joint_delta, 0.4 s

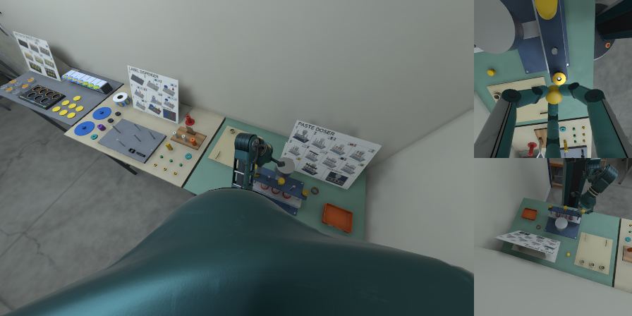R joints 14 10 122 -33 -104 -139, 406 -141 244, 0 1 -100, -33 95 1, 21, tips 0 -17 151, 17 10 152, -17 10 152. Torso joints 833. Base. Camera 95 -8 902, 49 -6 -87, -12 -99 0

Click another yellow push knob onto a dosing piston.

R609480571548496401485t500522488i469482478m531484478 B500500500
